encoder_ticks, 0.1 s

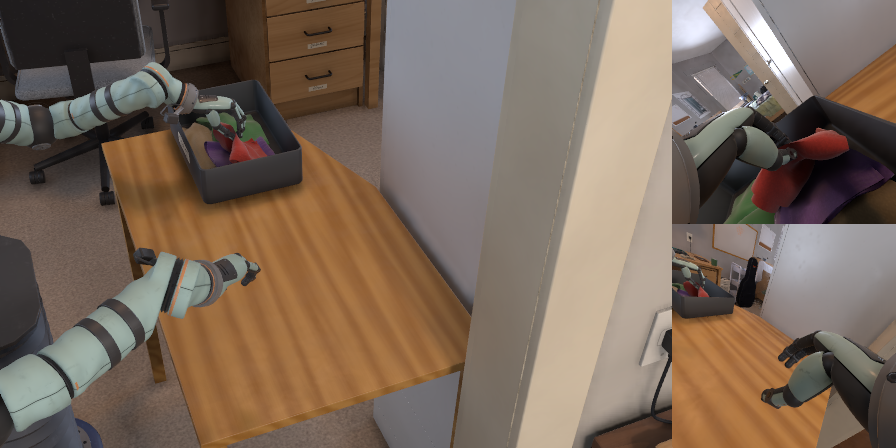R joints 13 94 2 117 117 -45 30, 482 -300 982, 4 45 -89, 95 25 17, 44, tips 12 11 105, 18 67 105, 3 68 105. L joints 43 40 -12 100 51 -73 54, 650 237 895, 33 -20 -92, -94 0 -34, 0, tips 13 -34 103, 15 -47 105, 4 -46 104. Torso joints 184. Base. Camera 282 -1249 1877, 29 72 -63, 93 -37 0
2201,3117,2066,3383,3385,1531,2384,44,12,11,105,18,67,105,3,68,105,2534,2507,1908,3183,2626,1220,2657,0,13,-34,103,15,-47,105,4,-46,104,184,0,0,2048

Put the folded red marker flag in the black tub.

2201,3117,2066,3383,3384,1531,2385,44,12,12,105,18,67,105,3,67,105,2525,2504,1907,3201,2632,1177,2696,0,15,-52,95,17,-34,100,4,-41,103,184,0,0,2048
